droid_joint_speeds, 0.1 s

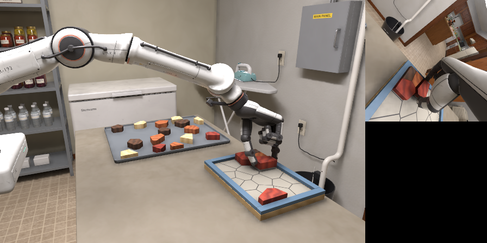R joints 12 65 46 -26 35 -17, 914 -223 897, 0 -35 -94, 100 1 -1, 37, tips 21 27 176, 21 107 178, 9 63 92, -14 60 82, -31 58 75. Torso joints 554. Base. Camera 382 -844 1283, 35 88 -32, 93 -38 -2

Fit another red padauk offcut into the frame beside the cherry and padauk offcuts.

[0.00, 0.04, -0.04, 0.00, 0.00, 0.00, 0.84, 0.000, 0.000, 0.000, 0.000, 0.000, 0.000, 0.000, 0.000, 0.000, 0.000, 0.000, 0.000, 0.000, 0.000, 0.000, 0.000, 0.000, 0.000, 0.00]
